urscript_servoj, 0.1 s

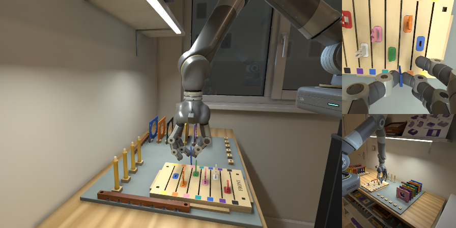R joints 21 42 27 111 -43 40 31, 561 14 102, -1 0 -100, 97 -24 -1, 0, tips 0 -10 174, 30 37 178, 0 12 175, -30 37 178. Torso joints 834. Base. Camera 652 612 361, -3 -98 -21, -100 3 1
servoj([0.3639, 0.7321, 0.4763, 1.9457, -0.7509, 0.7043, 0.5493])
rq_move(255)
set_thumb([0.000, -0.010, 0.174])
set_index([0.030, 0.037, 0.178])
set_middle([0.000, 0.012, 0.175])
set_ring([-0.030, 0.037, 0.178])
set_torso([0.834])
set_base([0.000, 0.000, 0.0000])

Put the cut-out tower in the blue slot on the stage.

servoj([0.2957, 0.7885, 0.4723, 1.8234, -0.7511, 0.7699, 0.5424])
set_thumb([0.000, 0.004, 0.168])
set_middle([0.000, -0.003, 0.169])
set_base([0.000, 0.000, -0.0003])
